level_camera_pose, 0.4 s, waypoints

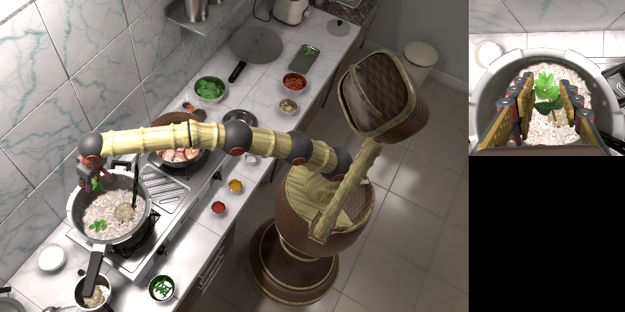R -439 1257 642, -27 96 7, 49 7 87, 35. Base. Camera 1618, 4 85 52, 100 -4 0
R390814411473596507549507587035 B500500500

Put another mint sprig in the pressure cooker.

R390839411473596507549508587034
